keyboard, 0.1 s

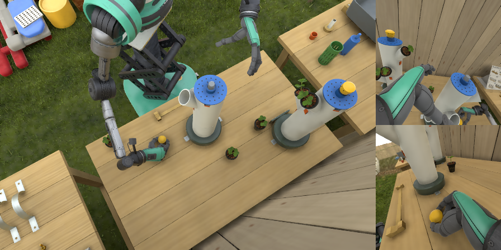R -122 1116 306, 18 64 74, 97 0 -23, 20, tips 15 21 125, 15 67 126, 7 43 73, -10 40 65, -21 39 59. L 149 699 471, -61 57 -55, -67 1 75, 96, tips 16 27 114, 21 -121 115, 4 -121 116, -12 -122 112, -28 -115 94. Base. Camera 1138, 0 95 32, 100 0 0

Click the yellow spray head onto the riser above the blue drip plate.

R> x17 thumb 1 5 -5 index 1 -4 -6 middle 0 0 -1 little 1 0 -1
